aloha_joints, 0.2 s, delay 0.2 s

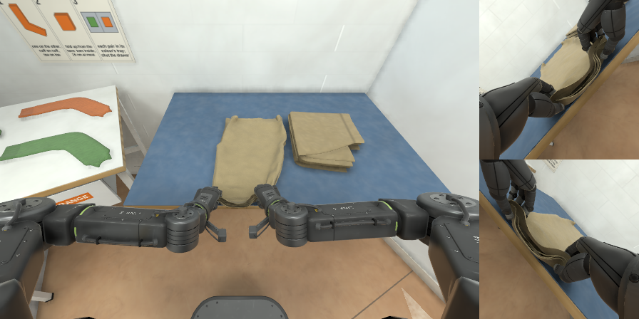R joints 57 43 -96 133 1 -78 85, 415 -61 13, 25 6 -97, 93 25 25, 1, tips 13 43 100, 13 57 105, 3 56 104, -10 50 101, -23 54 92. L joints 56 45 -96 135 0 -80 86, 406 73 12, 24 -6 -97, -94 22 -25, 1, tips 13 -46 102, 17 -60 105, 3 -60 104, -10 -57 102, -23 -58 92. Torso joints 651. Base. Head 0 49. Camera 130 0 539, 66 0 -75, 0 -100 0
[0.969, 0.787, -1.676, 2.358, -0.008, -1.389, 1.502, 0.02, 0.013, -0.046, 0.102, 0.017, -0.060, 0.105, 0.003, -0.060, 0.104, -0.010, -0.057, 0.102, -0.023, -0.058, 0.092, 0.993, 0.753, -1.675, 2.322, 0.019, -1.362, 1.481, 0.01, 0.013, 0.043, 0.100, 0.013, 0.057, 0.105, 0.003, 0.056, 0.104, -0.010, 0.050, 0.101, -0.023, 0.054, 0.092, 0.651, 0.000, 0.000, 0.000, -0.002, 0.849]

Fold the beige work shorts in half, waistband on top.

[0.993, 0.785, -1.656, 2.371, 0.055, -1.405, 1.482, 0.00, 0.019, -0.079, 0.075, 0.017, -0.038, 0.098, 0.004, -0.049, 0.101, -0.010, -0.057, 0.102, -0.023, -0.058, 0.092, 1.014, 0.756, -1.655, 2.334, 0.075, -1.369, 1.466, 0.00, 0.019, 0.071, 0.079, 0.016, 0.033, 0.096, 0.004, 0.047, 0.101, -0.010, 0.048, 0.100, -0.023, 0.054, 0.092, 0.651, 0.000, 0.000, 0.000, -0.002, 0.849]
